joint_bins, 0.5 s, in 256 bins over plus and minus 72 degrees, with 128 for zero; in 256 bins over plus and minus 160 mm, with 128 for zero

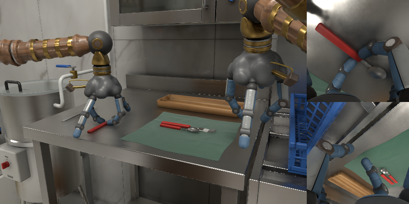R joints 79 51 -91 127 47 -101 -51, 578 -341 98, 26 0 -97, 1 100 0, 30, tips 0 -25 179, 146 0 157, 0 25 179, -146 0 157. L joints 50 57 -99 112 56 -95 -26, 570 147 0, 0 0 -100, -1 100 0, 13, tips 0 15 163, 145 0 158, 0 -17 163, -146 0 157. Torso joints 424. Camera -116 -412 321, 85 45 -27, 46 -89 -3

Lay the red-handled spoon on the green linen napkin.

128 128 128 128 128 128 128 39 128 128 128 128 128 128 128 128 128 128 128 128 128 129 131 131 130 125 129 0 128 125 126 118 128 135 128 132 125 138 128 135 128
